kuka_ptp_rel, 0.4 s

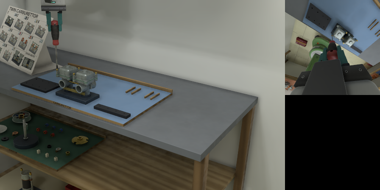R joints -78 81 86 136 -87 -99 -100, 594 64 306, 0 0 -100, 68 -73 0, 31. Torso joints 595. Base. Camera -581 -1080 705, 78 48 -39, 53 -85 2

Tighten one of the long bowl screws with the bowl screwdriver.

PTP_REL {A1 -0.23, A2 1.18, A3 1.48, A4 -0.10, A5 0.15, A6 1.87, A7 -18.64}
GRIP(21.6)
SET_torso({t1 -1.1})
